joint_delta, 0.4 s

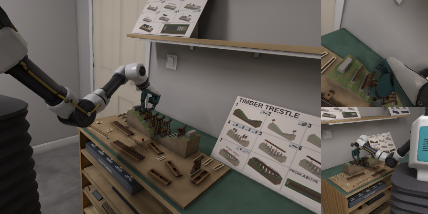R joints 35 10 82 -5 -82 21, 599 -350 136, 0 -1 -100, 90 -43 1, 33, tips 15 14 124, 16 79 125, 6 45 62, -10 43 56, -22 41 51. Torso joints 410. Base. Camera -255 -702 462, 90 30 -32, 35 -93 9

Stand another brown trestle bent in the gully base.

R497500492500511502485t502515498i500485498m500500500r500499500l500500500 B500500500
